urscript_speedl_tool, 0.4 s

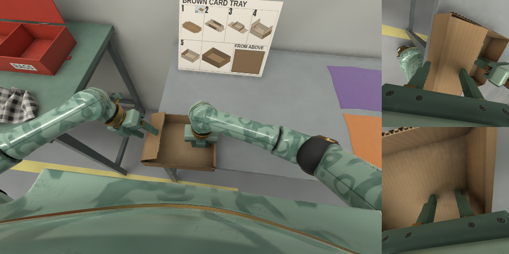R 35 605 233, 0 100 -1, 100 -1 -6, 39. L -157 538 249, 51 86 -2, 86 -51 -6, 61. Base. Head 7 63. Camera 1400, 0 89 46, 100 0 0

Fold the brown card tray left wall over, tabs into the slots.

speedl(in_tool([0.000, 0.000, 0.000, 0.00, 0.00, 0.00]), a=5) # right
rq_move(164) # right
speedl(in_tool([0.000, -0.005, 0.026, 0.09, -0.01, 0.00]), a=5) # left
rq_move(122) # left
set_base([0.000, 0.000, 0.000])
set_head([0.00, 0.00])
